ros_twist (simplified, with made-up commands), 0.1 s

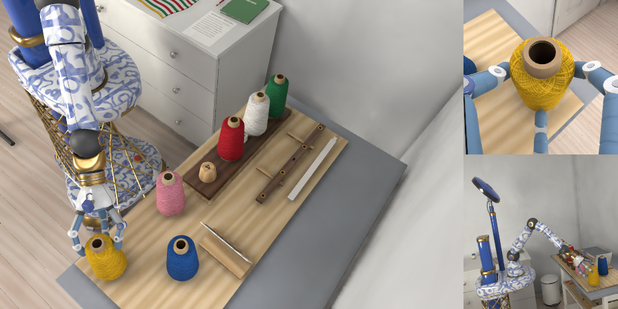R 607 -340 933, 61 -47 -64, -78 -49 -39, 79, tips 0 -43 146, 39 23 147, -47 27 147. Base. Camera 1000 -424 1794, -32 48 -82, 76 65 8

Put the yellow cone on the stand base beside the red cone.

twist: {linear: {x: 0.000, y: 0.000, z: 0.000}, angular: {x: 0.00, y: 0.00, z: 0.00}}
gripper: {position: 0.064}
thumb: {thumb_x: 0.000, thumb_y: 0.000, thumb_z: 0.000}
index: {index_x: 0.000, index_y: 0.000, index_z: 0.000}
middle: {middle_x: 0.000, middle_y: 0.000, middle_z: 0.000}
cmd_vel: {linear: {x: 0.000, y: 0.000}, angular: {z: 0.00}}
